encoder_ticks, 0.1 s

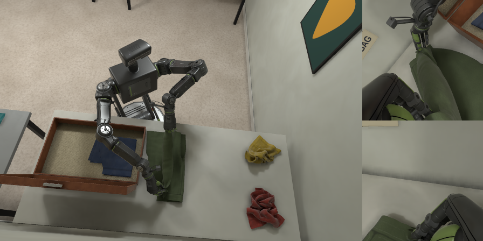R joints 97 26 -113 56 -107 32 -84, 765 -186 82, 38 51 -77, 81 -58 1, 0, tips 13 38 125, 22 50 126, 5 51 125, -13 47 122, -28 49 109. L joints 129 25 -106 106 90 -63 44, 473 18 212, 12 16 -98, -81 59 0, 0, tips 14 -36 125, 22 -52 126, 3 -51 126, -12 -47 122, -28 -49 109. Torso joints 290. Base. Camera 930 -325 1516, -33 30 -90, 52 85 10
3157,2349,768,2683,830,2415,1098,0,13,38,125,22,50,126,5,51,125,-13,47,122,-28,49,109,3511,2335,847,3252,3074,1336,2549,0,14,-36,125,22,-52,126,3,-51,126,-12,-47,122,-28,-49,109,290,0,0,2048

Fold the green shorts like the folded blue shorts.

3152,2331,771,2660,837,2415,1090,0,20,77,105,18,29,116,5,40,119,-13,48,122,-28,50,109,3516,2344,838,3248,3080,1343,2534,0,20,-75,105,19,-30,116,5,-40,119,-12,-47,122,-28,-50,109,291,-5,-7,2048
